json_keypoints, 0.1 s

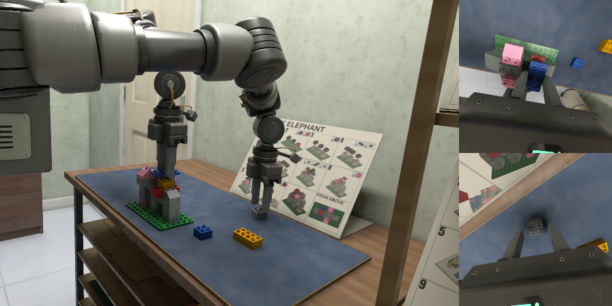R 632 -171 830, 0 0 -100, -26 -97 0, 50. L 399 -61 921, 0 0 -100, 6 -100 0, 31. Base. Camera 44 -755 1127, 61 77 -19, 79 -61 8
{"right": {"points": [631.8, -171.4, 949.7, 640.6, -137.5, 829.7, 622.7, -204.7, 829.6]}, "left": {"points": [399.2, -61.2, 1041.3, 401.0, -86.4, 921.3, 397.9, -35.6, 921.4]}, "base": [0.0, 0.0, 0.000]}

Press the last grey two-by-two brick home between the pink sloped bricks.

{"right": {"points": [632.1, -171.4, 936.6, 641.1, -137.5, 816.7, 623.1, -204.8, 816.6]}, "left": {"points": [399.5, -61.0, 1031.5, 400.4, -70.7, 911.4, 399.2, -50.7, 911.5]}}
